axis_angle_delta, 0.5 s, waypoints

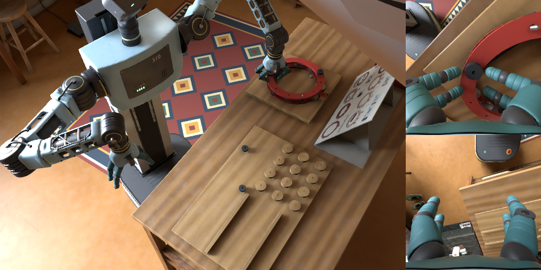R 355 -241 214, 0 0 -100, 0 100 0, 112, tips 19 -66 131, 19 66 131, -19 66 131, -19 -66 131. L 266 481 52, -1 -1 -100, 41 91 -1, 34, tips 19 25 109, 19 -25 110, -19 -24 109, -19 24 109. Base. Camera 1030 -386 1248, -49 31 -81, 62 78 -7

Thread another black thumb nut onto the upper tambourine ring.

right position: 0.0 0.0 0.0; rotation: 0.93 -0.31 -0.19 0.1; thumb: 0.0 0.0 0.0; ring: 0.0 0.0 0.0
left position: 3.5 -5.3 3.0; rotation: 0.00 0.00 1.00 25.3; thumb: 0.0 0.0 -0.1; index: 0.0 0.1 -0.1; middle: 0.0 0.0 0.0; ring: 0.0 0.0 0.0
base: 0.0 0.0 0.0
